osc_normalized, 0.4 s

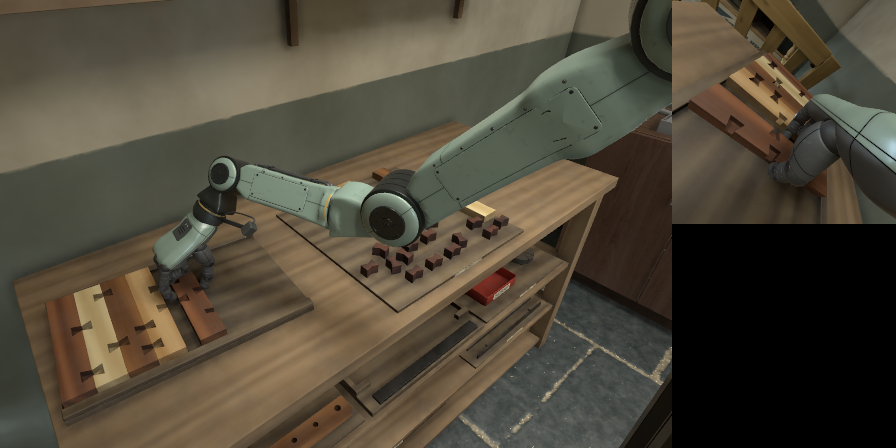R 719 268 35, 11 0 -99, 24 97 3, 30, tips 20 23 149, 19 89 150, 8 54 76, -13 51 67. Base. Camera 38 557 649, 56 -61 -56, -74 -67 0

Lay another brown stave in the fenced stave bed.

[0.000, 0.000, 0.000, 0.000, 0.000, 0.000, 0.35, 0.000, -0.039, 0.000, 0.005, 0.040, 0.002, 0.000, 0.001, 0.042, 0.000, -0.011, 0.045, 0.000, 0.000, 0.000]
